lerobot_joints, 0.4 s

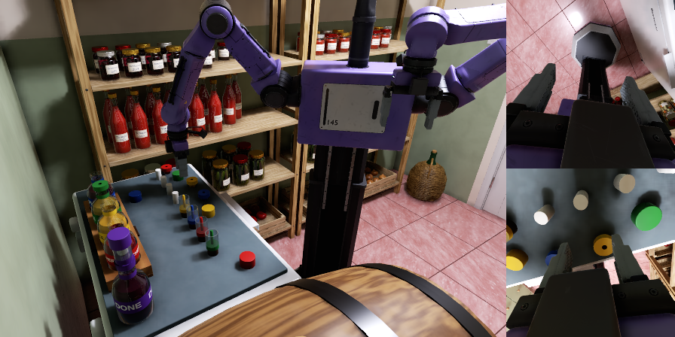R joints 156 28 -70 125 42 -29 -39, 157 -571 955, 0 0 -100, -84 -54 0, 58. L joints 155 39 65 122 -7 -103 101, 321 102 1239, 0 0 -100, 0 -100 0, 94. Torso joints 824. Base. Camera 1154 -123 1522, -87 -16 -47, -18 98 0
{"right_j1.pos": 156.1, "right_j2.pos": 28.2, "right_j3.pos": -70.2, "right_j4.pos": 124.8, "right_j5.pos": 41.8, "right_j6.pos": -29.0, "right_j7.pos": -39.2, "right_grip.pos": 61, "left_j1.pos": 155.1, "left_j2.pos": 39.3, "left_j3.pos": 64.7, "left_j4.pos": 122.1, "left_j5.pos": -6.8, "left_j6.pos": -102.7, "left_j7.pos": 100.9, "left_grip.pos": 100, "t1.pos": 823.9, "forward.pos": 0.0, "left.pos": 0.0, "turn_left.pos": 0.0}

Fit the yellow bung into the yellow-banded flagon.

{"right_j1.pos": 161.2, "right_j2.pos": 35.7, "right_j3.pos": -74.1, "right_j4.pos": 128.2, "right_j5.pos": 40.2, "right_j6.pos": -18.3, "right_j7.pos": -48.7, "right_grip.pos": 61, "left_j1.pos": 155.1, "left_j2.pos": 39.3, "left_j3.pos": 64.7, "left_j4.pos": 122.1, "left_j5.pos": -6.9, "left_j6.pos": -102.7, "left_j7.pos": 100.9, "left_grip.pos": 100, "t1.pos": 823.9, "forward.pos": 0.0, "left.pos": 0.0, "turn_left.pos": 0.0}
